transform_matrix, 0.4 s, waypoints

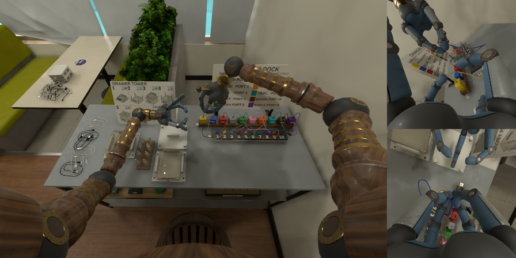R 705 -70 250, 0 36 -93, 89 -43 -17, 2, tips 0 -8 178, 12 1 178, -1 14 178, -14 -1 179. L 699 34 210, -1 -100 0, -100 1 0, 40, tips 0 30 163, 147 0 156, 0 -30 162, -146 0 158. Base. Head 0 54. Camera 112 0 886, 58 0 -81, 0 -100 0
right matrix: 0.461 0.887 0.003 0.705 0.826 -0.430 0.364 -0.070 0.324 -0.165 -0.931 0.250; gripper: 0.002; thumb: 0.000 -0.008 0.178; index: 0.012 0.001 0.178; middle: -0.001 0.014 0.178; ring: -0.014 -0.001 0.179
left matrix: 0.000 -1.000 -0.008 0.699 0.004 0.008 -1.000 0.034 1.000 0.000 0.004 0.210; gripper: 0.040; thumb: 0.000 0.030 0.163; index: 0.147 0.000 0.156; middle: 0.000 -0.030 0.162; ring: -0.146 0.000 0.158
base: 0.000 0.000 0.000
head: -0.001 0.942

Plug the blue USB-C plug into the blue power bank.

right matrix: 0.225 0.974 -0.011 0.759 0.955 -0.219 0.201 -0.130 0.194 -0.056 -0.979 0.203; gripper: 0.000; thumb: 0.000 0.001 0.173; index: -0.001 0.000 0.171; middle: 0.000 0.000 0.170; ring: 0.003 0.000 0.170
left matrix: -0.002 -1.000 -0.006 0.700 -0.001 0.006 -1.000 0.033 1.000 -0.002 -0.001 0.208; gripper: 0.041; thumb: 0.000 0.031 0.163; index: 0.146 0.000 0.158; middle: 0.000 -0.031 0.162
base: 0.000 0.000 -0.001
head: -0.001 0.943
